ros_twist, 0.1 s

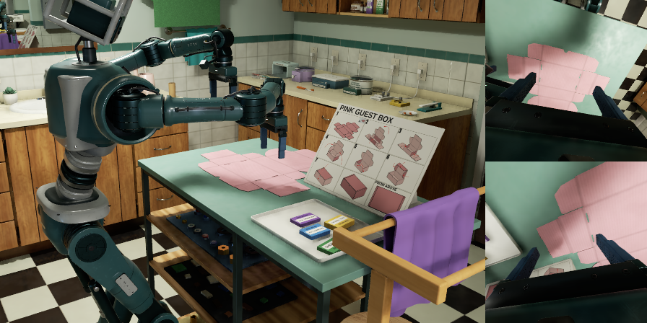R 561 -164 132, 0 0 -100, 14 99 0, 110. L 481 17 274, 0 0 -100, 0 100 0, 110. Base. Camera -438 -1459 641, 53 78 -32, 83 -56 0

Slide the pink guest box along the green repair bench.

right_twist: {linear: {x: 0.047, y: 0.125, z: -0.108}, angular: {x: 0.00, y: 0.00, z: 0.00}}
right_gripper: {position: 0.070}
left_twist: {linear: {x: 0.072, y: 0.072, z: -0.149}, angular: {x: 0.00, y: 0.00, z: 0.09}}
left_gripper: {position: 0.070}
cmd_vel: {linear: {x: 0.000, y: 0.000}, angular: {z: 0.00}}
